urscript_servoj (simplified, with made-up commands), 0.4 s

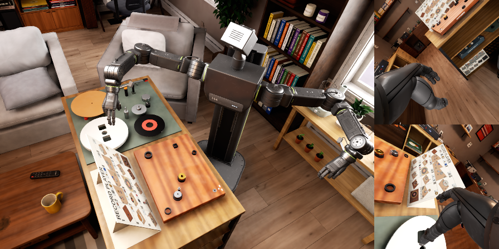R joints 124 78 -112 93 101 -64 -6, 522 -414 229, 0 0 -100, 94 34 0, 81, tips 13 -11 103, 20 89 104, 5 90 105, -9 34 57, -18 32 53. L joints 93 122 -93 98 121 -71 -63, 262 565 119, 0 0 -100, -83 56 0, 43, tips 12 -12 104, 20 -67 105, 5 -67 105, -8 -34 56, -18 -33 50. Torso joints 645. Base. Camera 1131 220 1067, -63 -27 -73, -45 89 6
right: servoj([2.1704, 1.3605, -1.9617, 1.6310, 1.7639, -1.1165, -0.0969])
right: rq_move(0)
right: set_thumb([0.013, -0.011, 0.103])
right: set_index([0.020, 0.089, 0.104])
right: set_middle([0.005, 0.090, 0.105])
right: set_ring([-0.009, 0.034, 0.057])
right: set_little([-0.018, 0.032, 0.053])
left: servoj([1.6267, 2.1309, -1.6217, 1.7171, 2.1089, -1.2382, -1.1012])
left: rq_move(120)
left: set_thumb([0.012, -0.012, 0.104])
left: set_index([0.020, -0.067, 0.105])
left: set_middle([0.005, -0.067, 0.105])
left: set_ring([-0.008, -0.034, 0.056])
left: set_little([-0.018, -0.033, 0.050])
set_torso([0.645])
set_base([0.000, 0.000, 0.0000])

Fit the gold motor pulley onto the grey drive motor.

right: servoj([2.1950, 1.3819, -1.9519, 1.6212, 1.7651, -1.1558, -0.1097])
right: rq_move(48)
right: set_thumb([0.013, 0.000, 0.104])
right: set_index([0.020, 0.074, 0.106])
right: set_middle([0.005, 0.078, 0.105])
right: set_ring([-0.009, 0.034, 0.056])
right: set_little([-0.018, 0.032, 0.050])
left: servoj([1.5881, 2.1010, -1.5525, 1.7066, 2.1202, -1.2521, -1.0579])
left: set_little([-0.017, -0.033, 0.050])
set_base([0.000, 0.000, 0.0005])
